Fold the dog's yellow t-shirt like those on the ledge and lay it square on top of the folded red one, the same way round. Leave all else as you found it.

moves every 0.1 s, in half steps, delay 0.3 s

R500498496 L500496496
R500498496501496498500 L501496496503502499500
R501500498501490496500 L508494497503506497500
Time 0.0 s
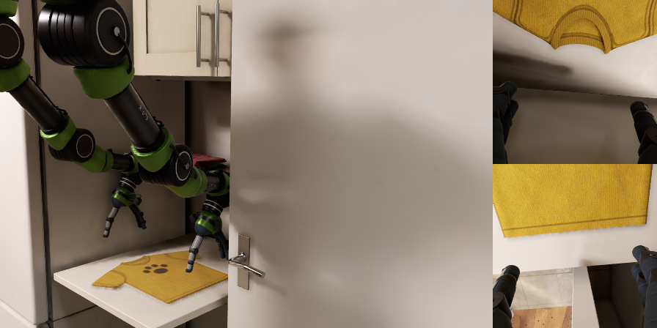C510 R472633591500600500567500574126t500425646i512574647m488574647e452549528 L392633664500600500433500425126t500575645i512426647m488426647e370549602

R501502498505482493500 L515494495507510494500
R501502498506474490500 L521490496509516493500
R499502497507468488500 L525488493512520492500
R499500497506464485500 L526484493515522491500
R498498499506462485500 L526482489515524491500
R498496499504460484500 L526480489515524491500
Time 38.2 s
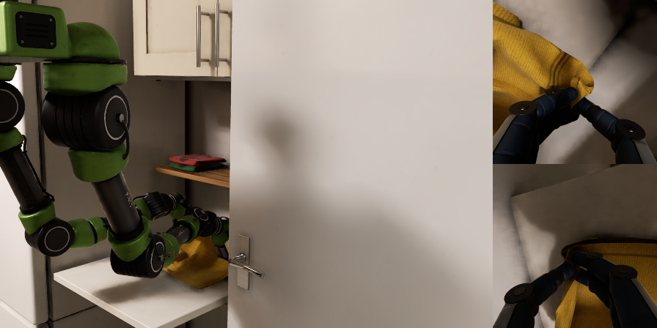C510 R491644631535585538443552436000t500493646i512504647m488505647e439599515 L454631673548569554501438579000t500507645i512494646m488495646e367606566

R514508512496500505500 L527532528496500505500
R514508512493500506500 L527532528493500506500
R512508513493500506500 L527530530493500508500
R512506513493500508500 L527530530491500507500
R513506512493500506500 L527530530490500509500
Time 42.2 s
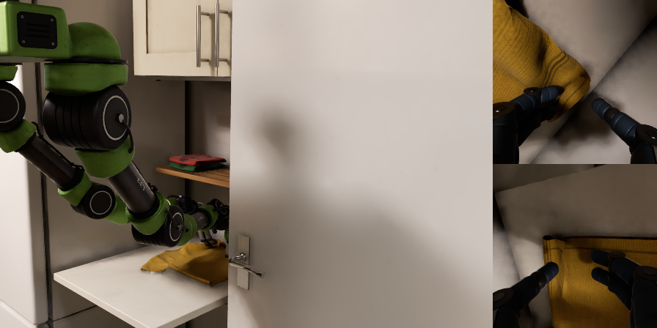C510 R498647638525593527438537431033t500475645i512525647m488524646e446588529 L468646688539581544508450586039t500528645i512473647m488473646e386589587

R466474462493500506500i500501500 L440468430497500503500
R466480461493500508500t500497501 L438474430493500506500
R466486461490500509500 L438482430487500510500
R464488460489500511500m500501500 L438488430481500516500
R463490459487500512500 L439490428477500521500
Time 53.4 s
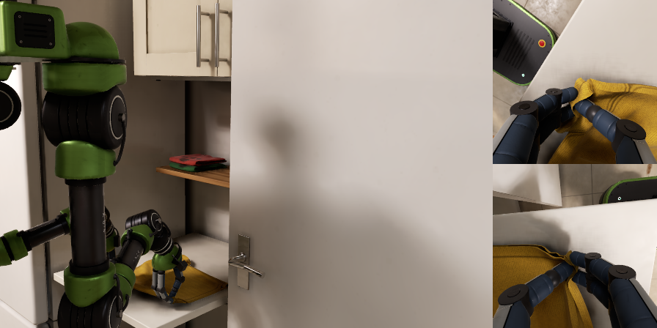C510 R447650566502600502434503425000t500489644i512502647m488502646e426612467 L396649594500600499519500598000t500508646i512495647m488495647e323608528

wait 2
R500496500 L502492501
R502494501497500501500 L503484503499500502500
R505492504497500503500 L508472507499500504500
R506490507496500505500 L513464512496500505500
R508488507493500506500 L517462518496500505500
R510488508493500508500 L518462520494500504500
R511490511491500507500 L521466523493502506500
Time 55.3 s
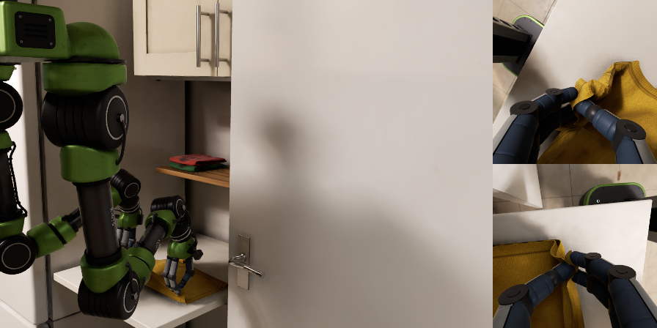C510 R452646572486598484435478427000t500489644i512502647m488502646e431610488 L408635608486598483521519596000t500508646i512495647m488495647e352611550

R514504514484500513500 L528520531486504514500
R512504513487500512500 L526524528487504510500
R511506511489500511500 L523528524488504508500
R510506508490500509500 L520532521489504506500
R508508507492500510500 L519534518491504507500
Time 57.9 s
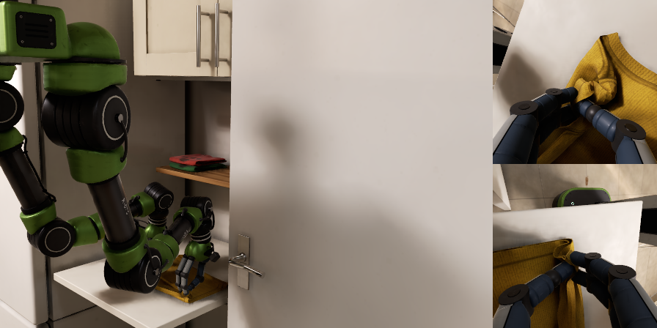C510 R457649578469588465441453434000t500490644i512503647m488502646e438604505 L417649618469588465522542588000t500508645i512495646m488495647e367607564

R500492500 L502492501t500516502m500483501
R500492500t500495501i500509501m500509501 L502492501t500506500i500493500m500492500
R502492501m500503500 L500492500t500501500i500498500
R502492501i500501500 L500492500
R502492501 L500492500
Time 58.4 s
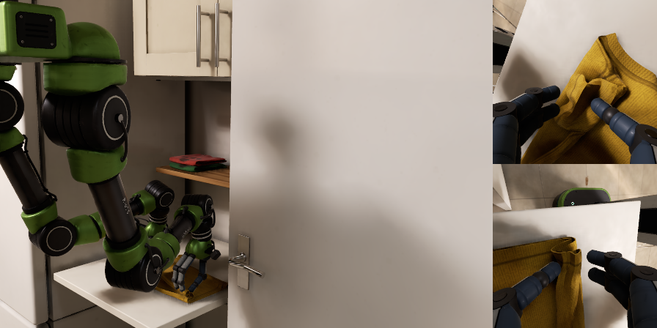C510 R457648579469588465441453434034t500474645i512524646m488525646e438604505 L417647618469588465522542588038t500529645i512473646m488473646e368606565

hold
R501496498 L500496500
hold
hold
hold
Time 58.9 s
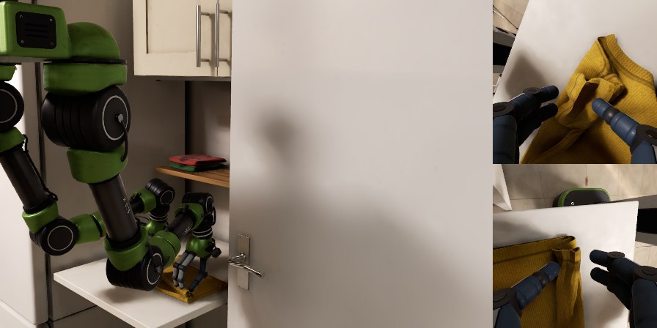C510 R458646579469588465441453434035t500474646i512525646m488525646e438604506 L418646619469588465522542588038t500528645i512473646m488473646e368606565

hold
R497498497504500495500 L498498495504502495500
R495498496511500489500 L495498491511504489500
R491500494520500482500 L490500487518506481500
R490500492527500476500 L487498484525508476500
R490500492530500473500 L488498482529510471500
R490500492532500470500 L489500480530512469500
R490502492534500470500 L490502483531512467500
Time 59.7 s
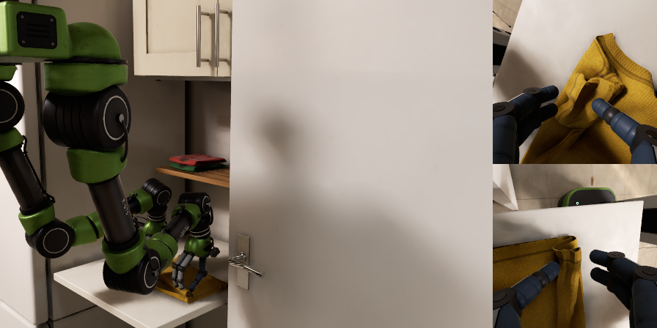C510 R457647579475593472438462431035t500474646i512525646m488525646e435606500 L417646618475593472527534590038t500528645i512473646m488473646e362609560

R490504492534500470500 L492504484532512468500
R491504490534500470500 L491502485534510470500
R492504488534500470500 L493504484536510474500
R490506487534500469500 L493504484539510477500
R489506489534500469500 L495506485539512479500
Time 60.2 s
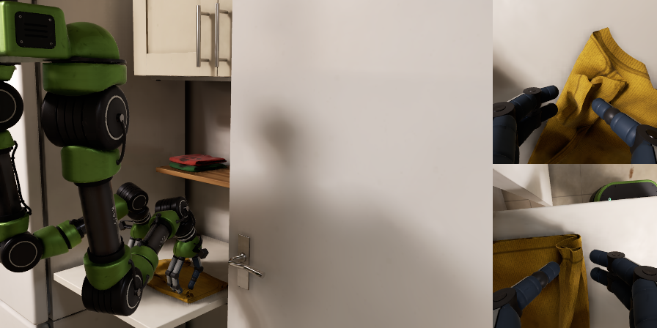C510 R456647578496600495434494425035t500474646i512525646m488525646e429611483 L415647615496600496539505592038t500528645i512473646m488473646e346612545

R491508490534500470500 L497508486539512479500
R493508491531500472500 L498508488538510481500
R493508491526500478500 L497508490532508485500
R494506493520500482500 L499506491524506488500
L500504496514504493500
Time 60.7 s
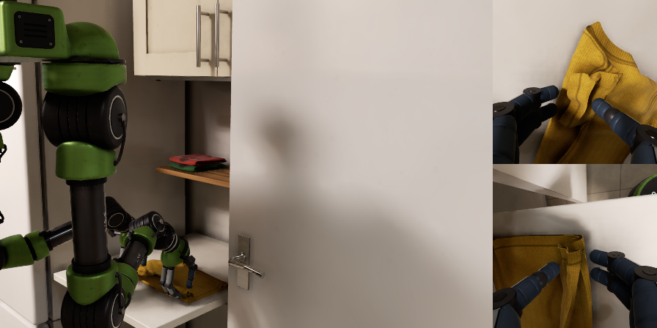C510 R455649576519596520436528428035t500474646i512525646m488525646e426612466 L415648613513596524545473585038t500528645i512473646m488473646e330610532

hold
R499500497501500498500
hold
L499498497
hold
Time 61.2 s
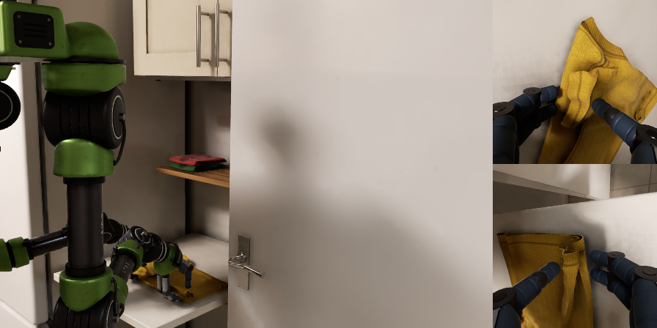C510 R454649576528591531439542432035t500474646i512525646m488525646e426612461 L415649612521591537545458579038t500528645i512473646m488473646e324609529

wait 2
R501498503 L503500503
R506498507 L508500507
R511498511 L514498514
R514500512 L518498520
R516500515 L521500523
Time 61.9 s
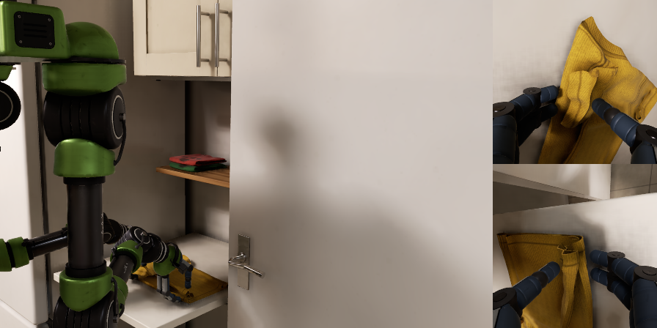C510 R454649576528591531440542432035t500474646i512525646m488525646e426612461 L415649613521591537545458579038t500528645i512473646m488473646e325609530

R517498518 L524498527
R516498519 L524500527
R517498518 L524498525
R517498518 L524498525
R517498518 L524498525
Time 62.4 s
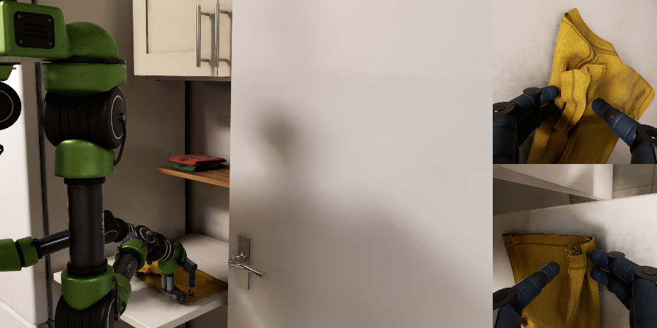C510 R457649580528591531439542432035t500474646i512525646m488525646e426612465 L419649618521591536545458579038t500528645i512473646m488473646e331611533

R515500517 L522498526
R515500517 L521498523
R514498514 L518498520
R509498510 L514498514
R505498504 L508500507
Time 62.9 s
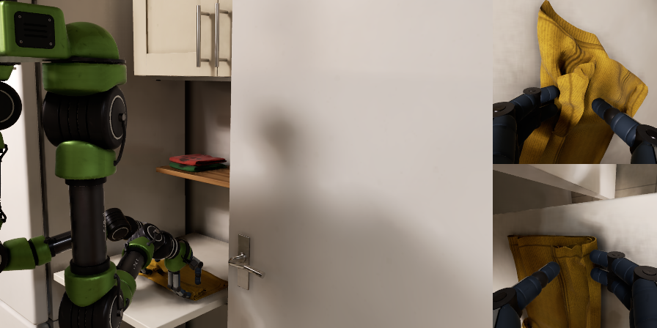C510 R461650584528591531439542432035t500474646i512525646m488525646e426612469 L425649624521591536545458579038t500528645i512473646m488473646e337612538

hold
hold
hold
hold
hold
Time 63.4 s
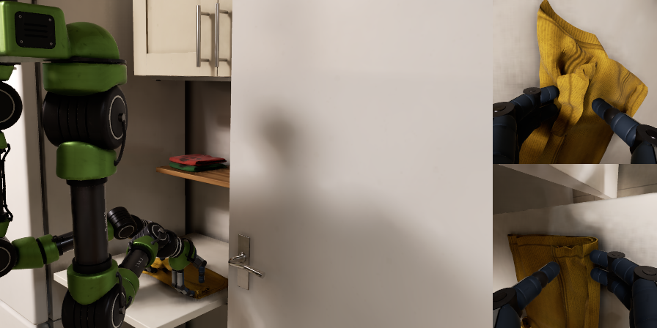C510 R463649586528591531440542432035t500474646i512525646m488525646e426612471 L427649626521591536545458579038t500528645i512473646m488473646e339612539

hold
R499496497499500502500 L499496497507500494500
R499492497496500505500 L499494497515500491500
R497488497493500508500 L499492497528500485500
R497484497487500510500 L499492497536500480500
R497482497487500512500 L498492495539500477500
R497480497487500512500 L499492493539500477500
R497482497489500511500 L500492494534502479500
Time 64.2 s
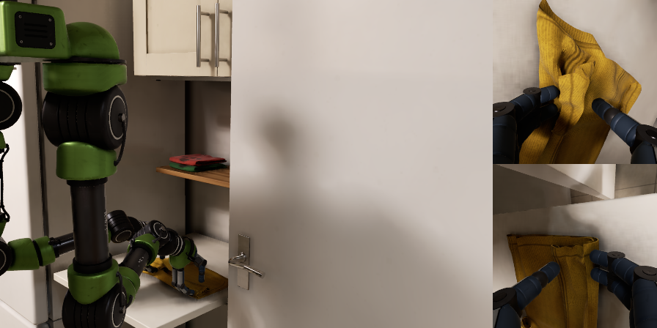C510 R463648585525592528438538431035t500474646i512525646m488525646e427612473 L427648627526585546542448574038t500528645i512473646m488473646e335611536

R497486497490498509500 L502494494528502483500
hold
L501496498509500495500
R499498497
hold
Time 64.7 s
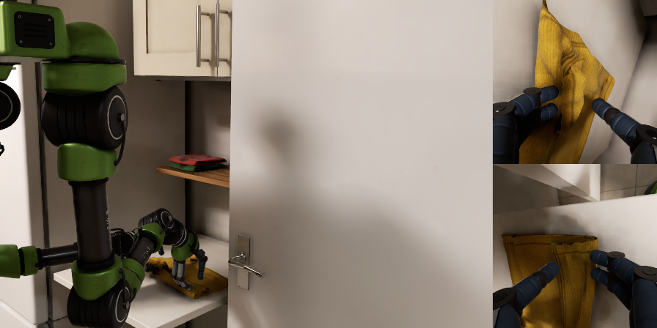C510 R462645585518596520436527428035t500474646i512525646m488525646e427612477 L427646626537566565533425558038t500528645i512473646m488473646e329610533

hold
L498500499t500497500i500503500m500503500
L500502500t500496500i500504500m500504500
L500504500t500496500i500504500m500504500
Lt500496500i500504500m500504500
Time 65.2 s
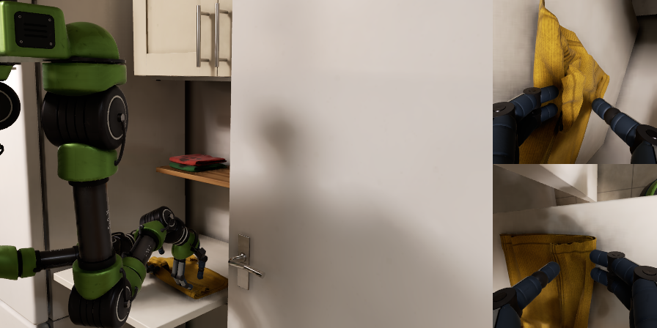C510 R462645585517597519436526427035t500474646i512525646m488525646e427612477 L428646626538565566532424556037t500528645i512473646m488473646e329610533

L501502498t500496500i500504500m500504500
L501502498t500496500i500504500m500504500
L501504498t500496500i500504500m500504500
L500504500t500496500i500504500m500504500
Lt500496500i500504500m500504500
